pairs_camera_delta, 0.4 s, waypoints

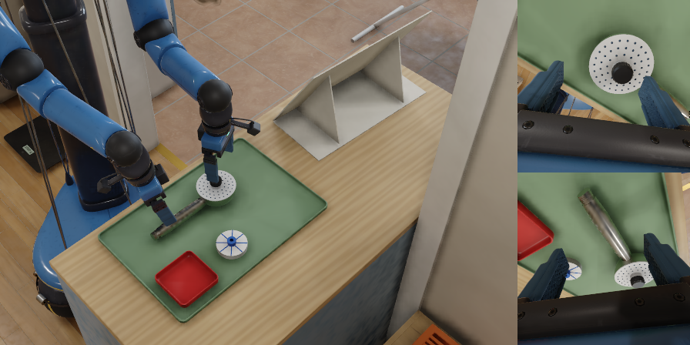R -226 73 1620, 24 55 80, -41 -69 60, 94. L -95 -26 1712, 1 65 76, -32 73 -61, 94. Base. Camera 1379, -1 -65 -76

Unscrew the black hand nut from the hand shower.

R: position x=+11 y=+12 z=+20 rotation rx=+1.3 ry=-10.6 rz=-16.5 | L: position x=-12 y=+23 z=-14 rotation rx=+0.1 ry=+19.6 rz=+22.8
